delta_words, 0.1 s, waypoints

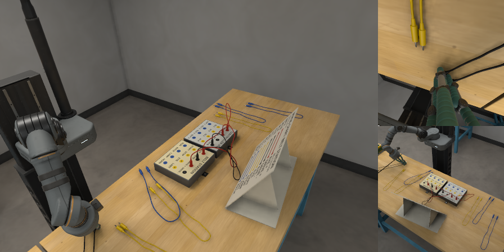R -393 814 576, -12 88 46, 23 47 -85, 16. Base. Camera 832, -3 56 83, 100 5 0

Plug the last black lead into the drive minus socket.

R down 1 tipaway 0 close 16 B500500500
